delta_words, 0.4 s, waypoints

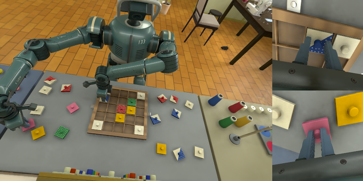R -433 680 222, 0 100 0, 57 1 -82, 13. L -84 672 402, 0 100 0, 7 0 100, 28. Base. Camera 704, 13 81 57, 99 -16 0

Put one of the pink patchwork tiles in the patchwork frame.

R right 8 up 21 away 1 tipaway 0 close 13 L right 8 up 19 away 1 tipleft 1 B500500500
